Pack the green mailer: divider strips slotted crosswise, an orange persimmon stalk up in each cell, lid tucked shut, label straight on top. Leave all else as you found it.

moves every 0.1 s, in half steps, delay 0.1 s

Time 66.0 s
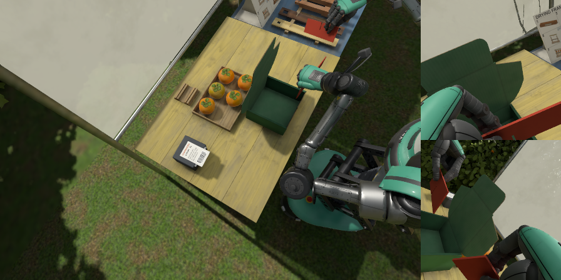C570 R600682431461591485414458470000t515539624i523552625m507551625r490543556l478542551e701687410 L570679372515593533580508441000t516462624i524449625m507449625r490457556l478458551e550688280

hold
hold
hold
hold
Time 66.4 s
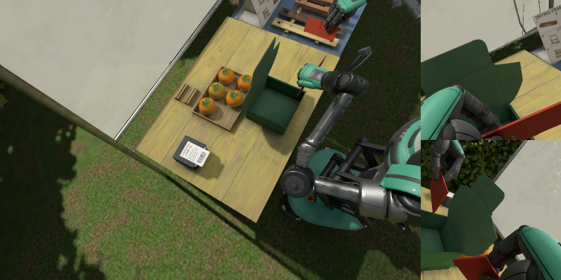C570 R600682432461591485415458470000t515539624i523552625m507551625r490543556l478542551e701687411 L570678372515593533580508441000t516462624i524449625m507449625r490457556l478458551e550688280

hold
R490506470507494496500 L478508479500498500500
R479514437514488490500 L456516458498496501500
R471520413519484487500 L438522438498494501500
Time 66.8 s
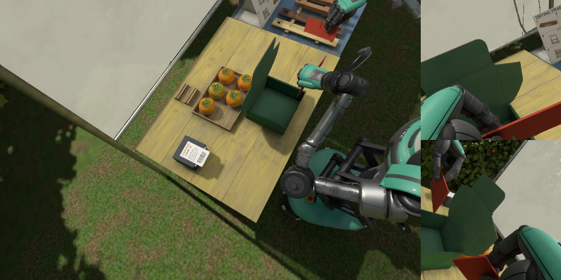C570 R599682430462591486415459468000t515539624i523552625m507551625r490543556l478542551e701687411 L569679371515593533581508441000t516462624i524449625m507449625r490457556l478458551e550688278

R468522403521482484500 L430524431499494502500
R467524399523480484500 L428526430499494502500
R467524399523480484500 L428526432499494502500
R466526401521478486500 L428524432499494502500
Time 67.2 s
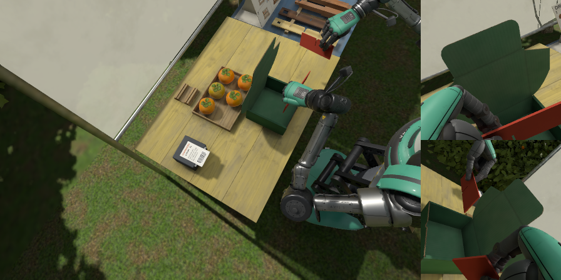C570 R593687411473596496416475452000t515539624i523552625m507551625r490543556l478542551e696688411 L555684358513593533583508445000t516462624i524449625m507449625r490457556l478458551e549691261

R464528402522478488500 L428524430496494501500e510488402
R459532407521476494500 L428526430496494501500
R454538411521474503500 L428526430499494502500
R450546418519470510500 L428526432499494502500
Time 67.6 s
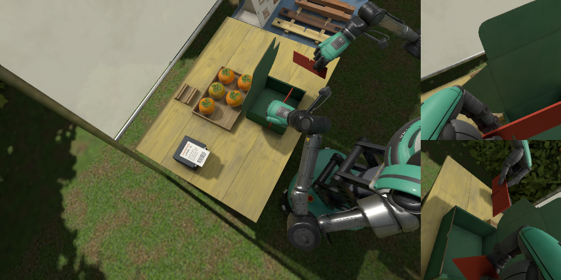C570 R585695389481598510425492434000t515539624i523552625m507551625r490543556l478542551e681690410 L538690342510594532585508449000t516462624i524449625m507449625r490457556l478458551e552689235

R447548425516466514500 L432522437499494502500
R445552434513464519500 L445518448499494502500
R445552440512466524500 L459514461
R454544452509472520500 L478506479
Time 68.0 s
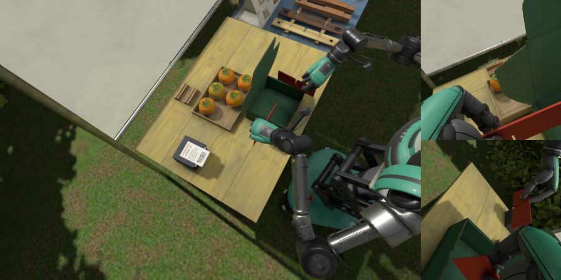C570 R574704375469594515442494419000t515539624i523552625m507551625r490543556l478542551e674695407 L525695331508594532587509452000t516462624i524449625m507449625r490457556l478458551e556684224

R466532465508478514500 L494502493500498500500
R483516482
R494506493501496504500
hold
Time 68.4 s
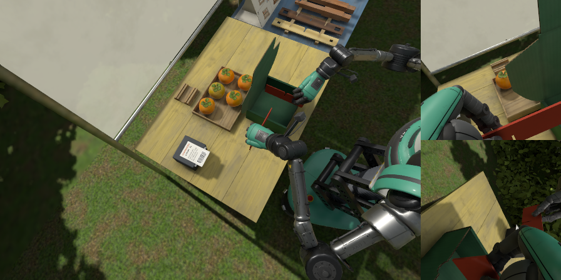C570 R566711368457589514456493410000t515539624i523552625m507551625r490543556l478542551e669699403 L523696328508594532588509453000t516462624i524449625m507449625r490457556l478458551e557683222

R502498499
hold
hold
R484512510 L513504528
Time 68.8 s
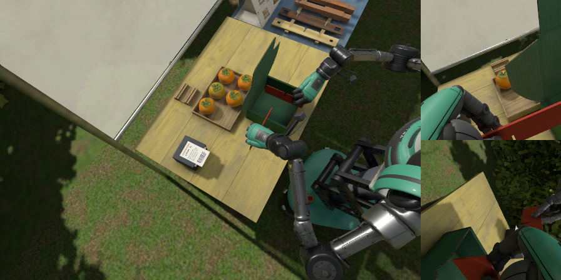C570 R566711367457589514456493410000t515539624i523552625m507551625r490543556l478542551e670699403 L523696328507594532588509453000t516462624i524449625m507449625r490457556l478458551e557683222

R468526519 L527508555
R470542518 L537510579
R482550511 L542510588
R495556503 L547512593
